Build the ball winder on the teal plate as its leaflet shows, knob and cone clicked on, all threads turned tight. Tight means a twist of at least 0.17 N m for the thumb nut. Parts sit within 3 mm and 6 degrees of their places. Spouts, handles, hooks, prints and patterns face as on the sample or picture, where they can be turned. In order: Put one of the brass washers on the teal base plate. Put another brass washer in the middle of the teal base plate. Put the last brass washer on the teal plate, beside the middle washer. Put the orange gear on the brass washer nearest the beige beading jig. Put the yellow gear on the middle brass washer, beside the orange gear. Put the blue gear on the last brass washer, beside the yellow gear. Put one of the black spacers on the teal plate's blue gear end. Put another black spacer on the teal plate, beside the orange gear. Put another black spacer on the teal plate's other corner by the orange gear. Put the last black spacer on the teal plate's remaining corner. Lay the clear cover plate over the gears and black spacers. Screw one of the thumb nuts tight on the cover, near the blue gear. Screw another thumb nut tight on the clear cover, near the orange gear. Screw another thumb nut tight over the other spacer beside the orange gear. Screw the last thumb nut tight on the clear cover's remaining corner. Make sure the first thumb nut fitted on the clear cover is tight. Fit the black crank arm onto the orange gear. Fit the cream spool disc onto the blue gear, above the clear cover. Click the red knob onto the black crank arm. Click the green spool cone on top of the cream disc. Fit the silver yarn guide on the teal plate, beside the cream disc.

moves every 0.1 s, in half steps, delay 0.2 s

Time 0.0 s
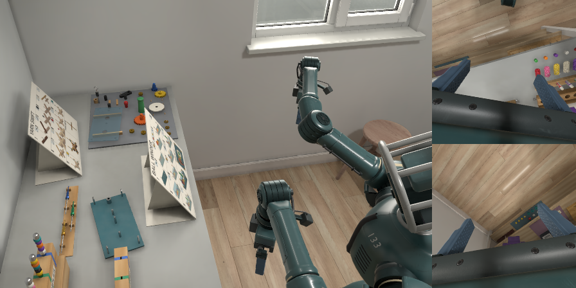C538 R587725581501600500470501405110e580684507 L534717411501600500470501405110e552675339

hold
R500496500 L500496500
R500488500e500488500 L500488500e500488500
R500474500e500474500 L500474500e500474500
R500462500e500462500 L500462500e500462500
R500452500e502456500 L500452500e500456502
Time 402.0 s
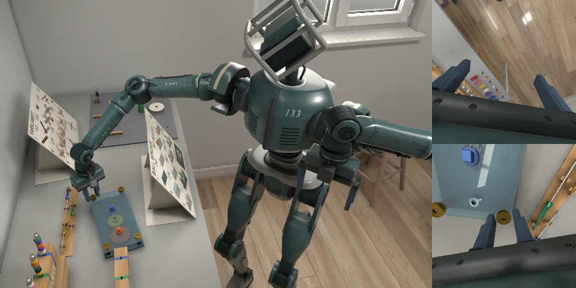C538 R386778517500600501436501423030e433688563 L566675421500600501585500447110e637644428

R500500500500384500500
R500500500500384500500
R500500500500392500500
R500500500500430500500
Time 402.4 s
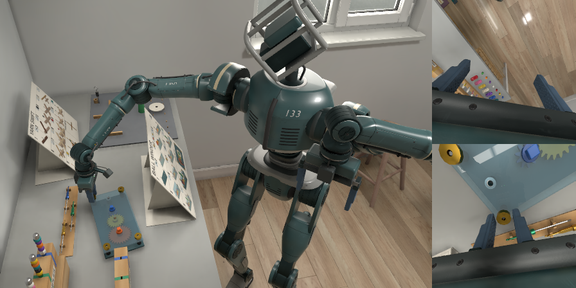C538 R386778517500600501513501401030e433688563 L566675421500600501585500447110e637644428

R500500500500472502500
R500500500
R500500500500500500470
hold
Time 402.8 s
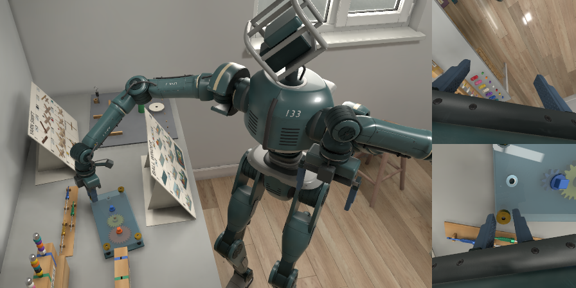C538 R386778517499600501561501420030e433688564 L566675421500600501585500447110e637644428

hold
hold
R500500500500508500500
R500500498500546500500
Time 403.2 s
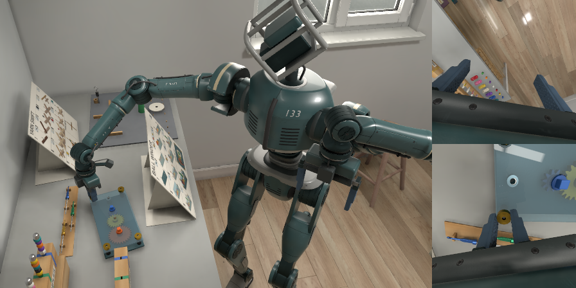C538 R386778517499600501561501420022e433688564 L566675421500600501585500447110e637644428

R500500498500588500500e499494496
R500500498500612500500
R500500500500616500500
R500500500498616500500
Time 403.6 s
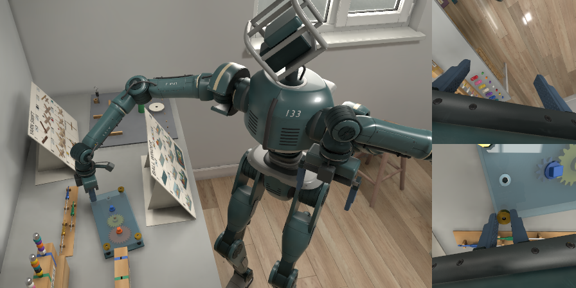C538 R386778517499600501533501406022e433688564 L566675421500600501585500447110e637644428

R500500500498616500500
R500500498498616500500e500494498
R500500498498616500500
R500500498498616500500
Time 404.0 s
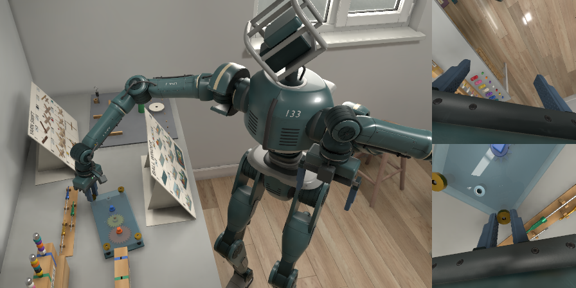C538 R386778517499600501452501412022e433688563 L566675421500600501585500447110e637644429

R500500498498618500500
R500500500498618500500
R500500500498620500500
R500500502500620500500e500492498
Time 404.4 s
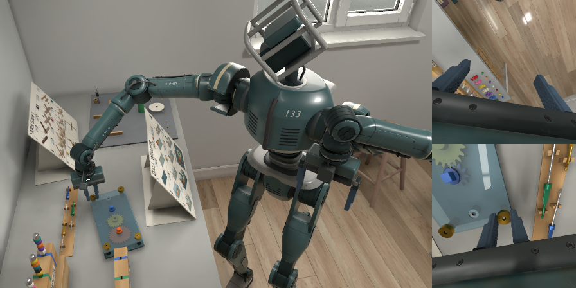C538 R386778517500600501403500474022e433687563 L566675421500600501585500447110e637644429

R500500502500620500500
R502500500500618500500
R502500500500618500500
R502500500498618500500
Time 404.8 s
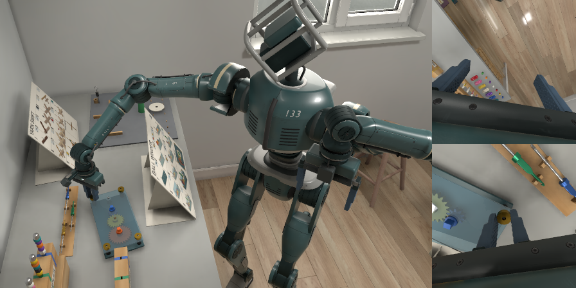C538 R386778517499600501416499554023e432686563 L566675421500600501585500447110e637644429

R500500498498618500500
R500500498498618498500e499492494
R500500500500620498500
R500500500500618500500
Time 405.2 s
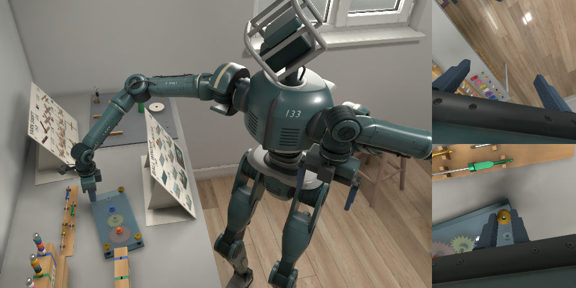C538 R386778517499600501483499599023e432686563 L566675421500600501585500447110e637644429

R500500500500618500500
R498500500500618500500
R498500500500620500500
R500500500500618500500
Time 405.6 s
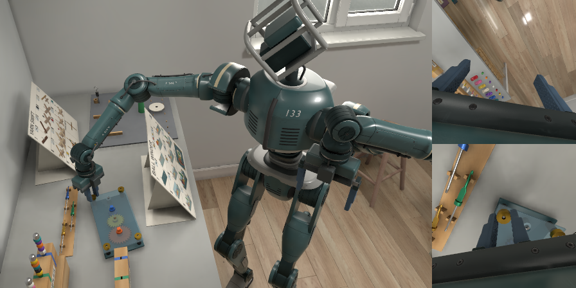C538 R387778517499600501561500579023e432685562 L566675421500600501585500447110e637644428

R500500500498610500510
R500500502500574500507
hold
R500500500500506500500
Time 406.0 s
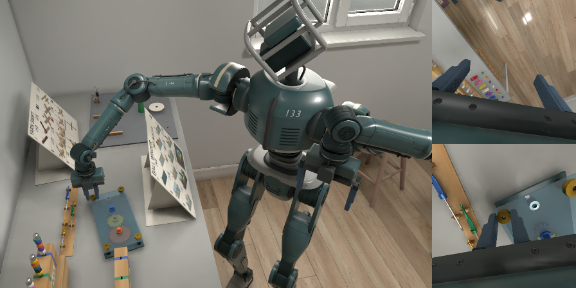C538 R386778517499600501600500510025e432685562 L566675421500600501585500447110e637644428

R500500500500494500500e500494498
R500500500500454500500e500494498
R500498498500412500500
R500500500500388500500
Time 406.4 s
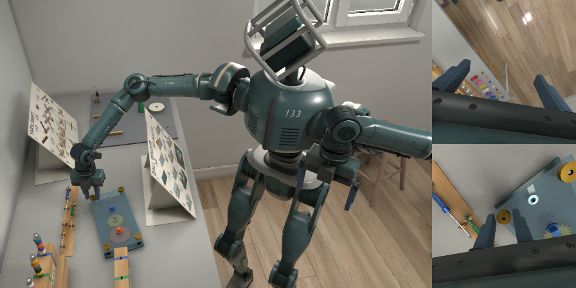C538 R386778517499600501600501498030e432685562 L566675421500600501585500447110e637644428

R500500500500384500500
R500500500500384500500
R500500500500384500500
R500500500502384502500
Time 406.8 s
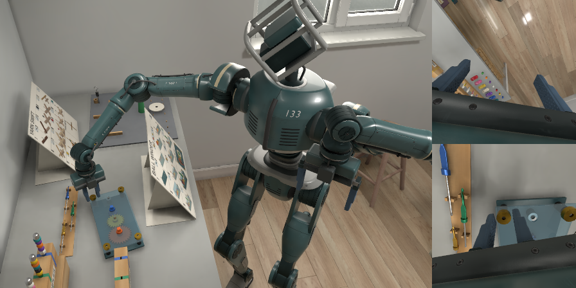C538 R386778517500600501577500564030e432685562 L566675421500600501585500447110e637644429

R500500500500384502500
R500500498500384500500e500498498
R500502500502384500500
R500500498500384500500
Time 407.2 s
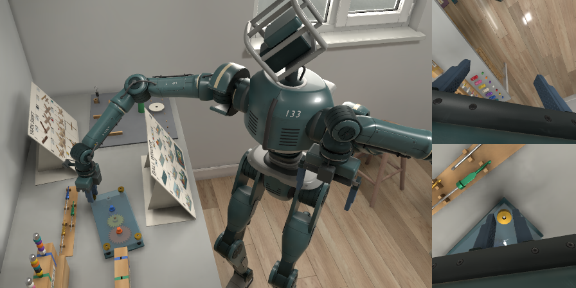C538 R386778517499600501505499600030e432686563 L566675421500600501585500447110e637644429

R500500500500386500500
R500500502500386500500
R500500500500384500500
R500500500500384500500
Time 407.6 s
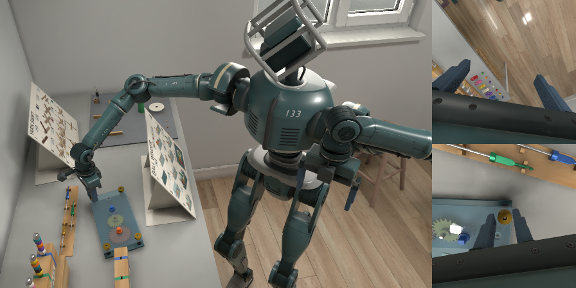C538 R386778517500600501430499571030e432686563 L566675421500600501585500447110e637644428

R500500500502384500500e499498496
R500500500502384502500
R500500498500392500500
R500500500500430500500
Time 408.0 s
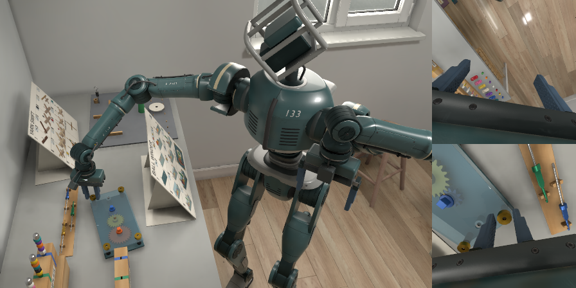C538 R387778517500600501400500496030e433687563 L566675421500600501585500447110e637644428

R500500500500472500500
hold
R500500502500500500471
hold
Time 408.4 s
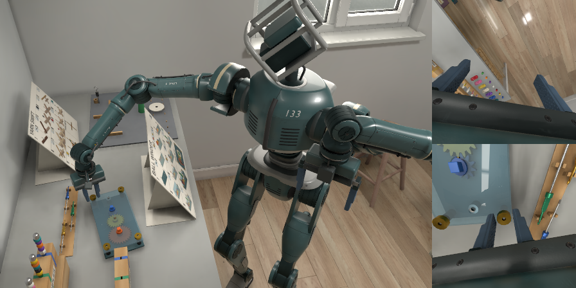C538 R386778517499600501415500447030e433687563 L566675421500600501585500447110e637644429

hold
R500500500
hold
hold
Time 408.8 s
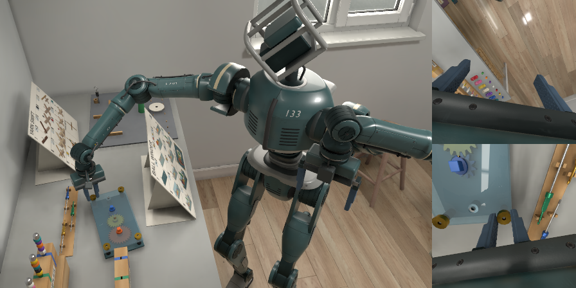C538 R386778517499600501415500447023e433687563 L566675421500600501585500447110e637644429

R500500500500546500500
R500500500500592500500
R500500500500614500500
R500500500500496500500
hold
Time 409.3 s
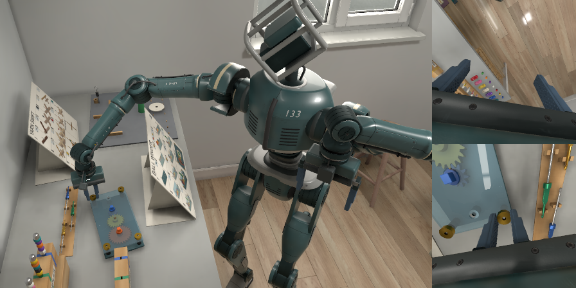C538 R386778517499600501403500474023e433687563 L566675421500600501585500447110e637644429

hold
hold
hold
R500500500500522500500
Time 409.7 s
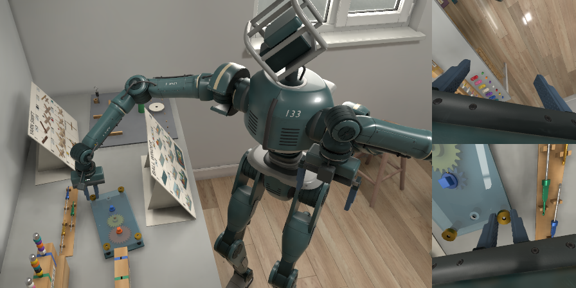C538 R386778517499600501404500472022e433688563 L566675421500600501585500447110e637644429

R500500500500538500500
R500500500500534500500
hold
hold
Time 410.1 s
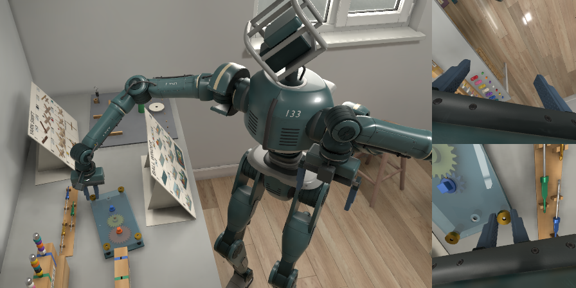C538 R386778517499600502401500483023e433688563 L566675421500600501585500447110e637644429

hold
R500500500500502500510
R500500500500502500509
hold
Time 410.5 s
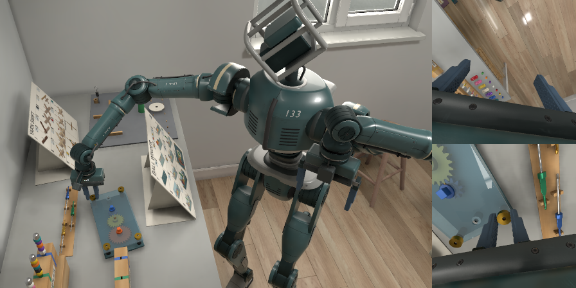C538 R386778517499600502401499489023e433688563 L566675421500600501585500447110e637644429

hold
R500494500
R500482500
R511466506
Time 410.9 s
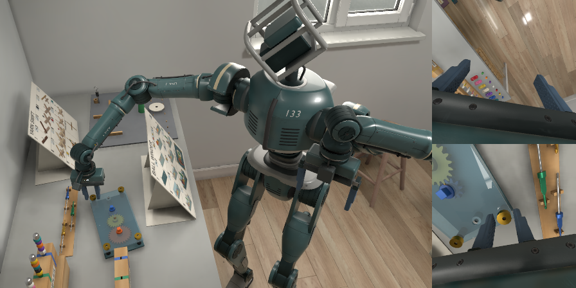C538 R386778517499600502401500490032e433688563 L566675421500600501585500447110e637644429

R533456515500500500503
R556462526
R576480535
R583498538500500498500
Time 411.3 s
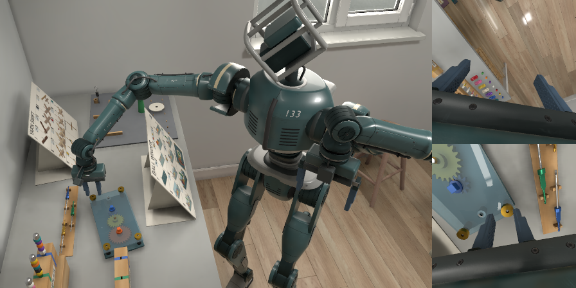C538 R389772518499600501400499490035e433685569 L566675421500600501585500447110e637644429

R578510535
R563518527
R541524518
R520520509
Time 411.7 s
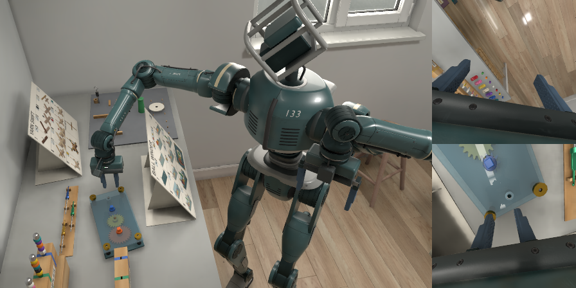C538 R405770525500600501400500490035e437682583 L566675421500600501585500447110e637644429

R507510503
hold
hold
R500508500
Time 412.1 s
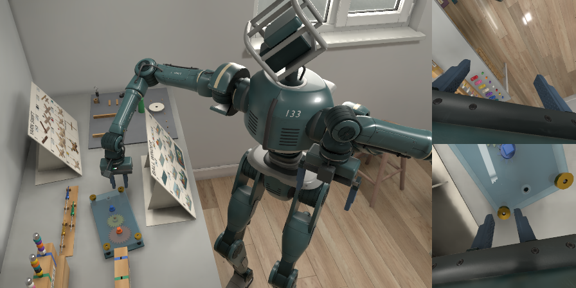C538 R411774528500600501401500490035e438682586 L566675421500600501585500447110e637644429

R500516500500502498500
R500524500
R500524500
R500516500
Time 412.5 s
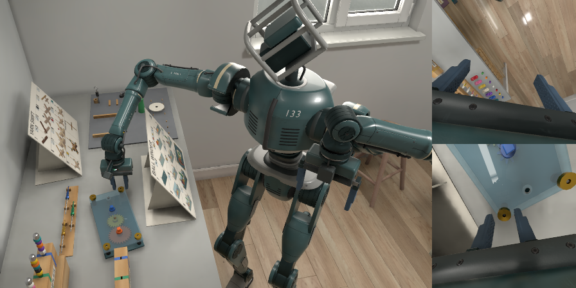C538 R411776528501600501400501491035e438683585 L566675421500600501585500447110e637644429

hold
hold
R500498500500500500465
hold
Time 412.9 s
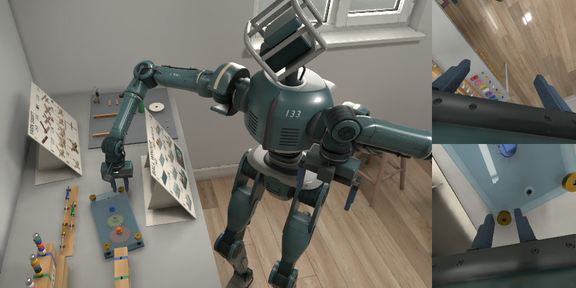C538 R411779528501600501400501491035e438684584 L566675421500600501585500447110e637644429

hold
hold
hold
hold
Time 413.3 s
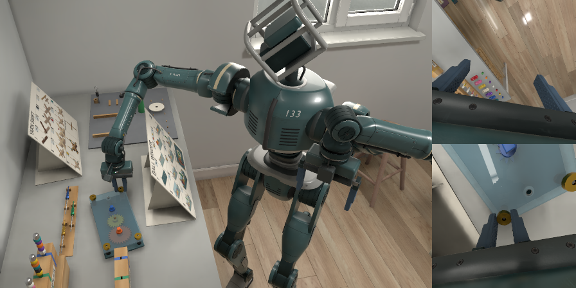C538 R411779528501600501400501491023e438684584 L566675421500600501585500447110e637644429

hold
hold
R502500500
hold
hold
R502500500500514500500
R502500500500524500500
R502500500500522500500
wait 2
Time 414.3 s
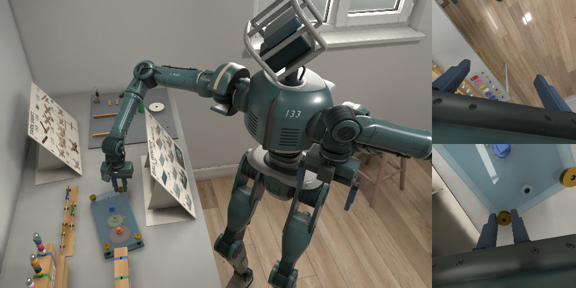C538 R411779528500600501400500500023e438684584 L566675421500600501585500447110e637644429

R502500502500516500500
R502500502500530500500
R502500502500524498500
hold
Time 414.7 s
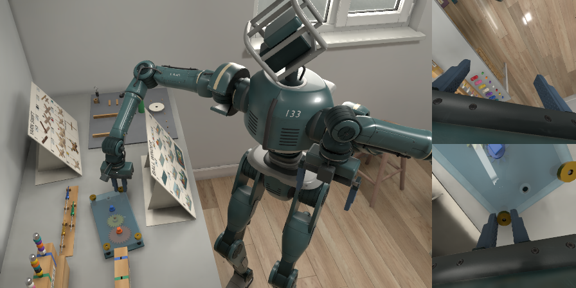C538 R411779528500600501400500509023e438684584 L566675421500600501585500447110e637644429

hold
R502500500500520500500
R502500500502534500500e497496496
R502500500502526500500
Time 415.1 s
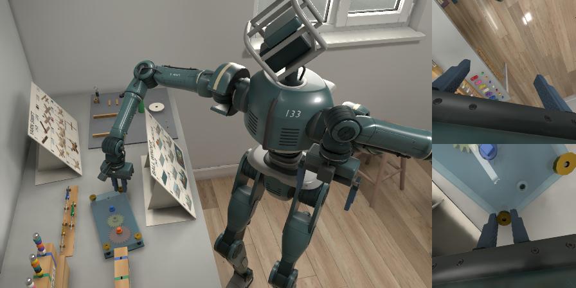C538 R411779528500600501402500517023e438684584 L566675421500600501585500447110e637644429

hold
hold
R502500500500518498500
R502500500500534498500
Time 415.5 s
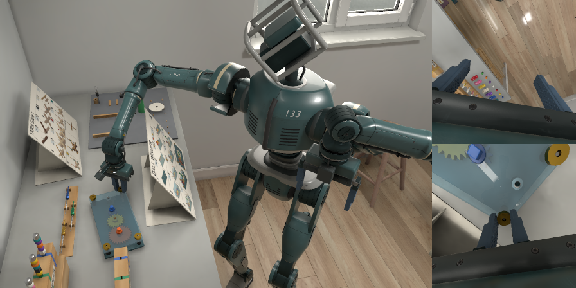C538 R411779528500600502405500532022e437683583 L566675421500600501585500447110e637644429

R502500502500530500500
hold
hold
hold
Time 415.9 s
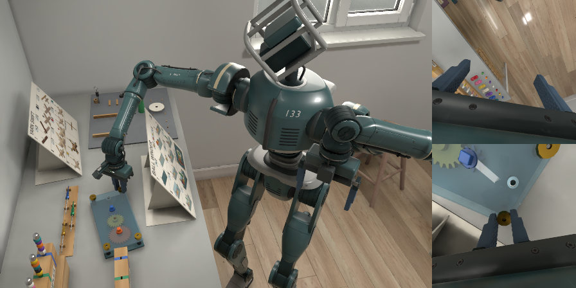C538 R411779528500600501411499545022e437683583 L566675421500600501585500447110e637644429

R500500500500500500500
hold
hold
hold
R500500500500500500510
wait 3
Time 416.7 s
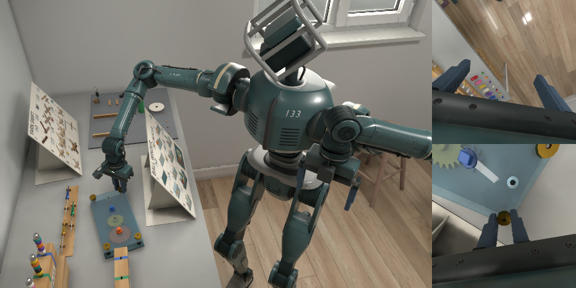C538 R411779528500600501410499544024e437683584 L566675421500600501585500447110e637644429

R500494500500502500500
R502476500500504498500
R502462500500504498500
R502460500
